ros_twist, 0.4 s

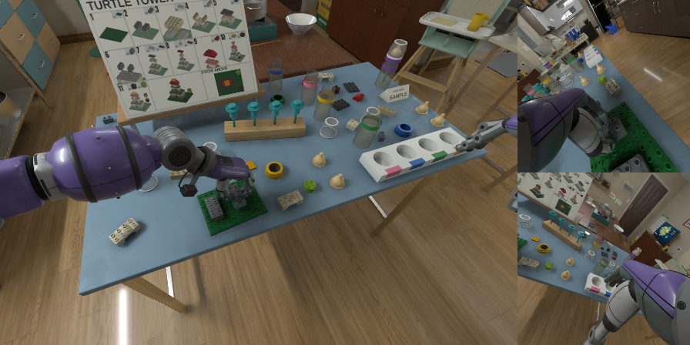R 387 -370 1022, 0 0 -100, 100 8 0, 96, tips 15 -12 123, 21 106 124, 4 106 125, -13 107 122. L 488 58 803, -2 -1 -100, -40 92 0, 26, tips 16 -24 124, 24 -66 126, 7 -65 126, -10 -42 56. Base. Head 0 52. Camera 159 0 1313, 61 0 -79, 0 -100 0

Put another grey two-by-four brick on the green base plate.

right_twist: {linear: {x: 0.000, y: 0.000, z: 0.000}, angular: {x: 0.00, y: 0.00, z: 0.00}}
right_gripper: {position: 0.096}
right_thumb: {thumb_x: 0.000, thumb_y: 0.000, thumb_z: 0.000}
right_index: {index_x: 0.000, index_y: 0.000, index_z: 0.000}
right_middle: {middle_x: 0.000, middle_y: 0.000, middle_z: 0.000}
right_ring: {ring_x: 0.000, ring_y: 0.000, ring_z: 0.000}
left_twist: {linear: {x: 0.000, y: 0.001, z: -0.028}, angular: {x: -0.01, y: 0.01, z: 0.00}}
left_gripper: {position: 0.012}
left_thumb: {thumb_x: 0.000, thumb_y: 0.000, thumb_z: 0.000}
left_index: {index_x: 0.000, index_y: 0.000, index_z: 0.000}
left_middle: {middle_x: 0.000, middle_y: 0.000, middle_z: 0.000}
left_ring: {ring_x: 0.000, ring_y: 0.000, ring_z: 0.000}
cmd_vel: {linear: {x: 0.000, y: 0.000}, angular: {z: 0.000}}
head: {pan: 0.00, tilt: 0.00}
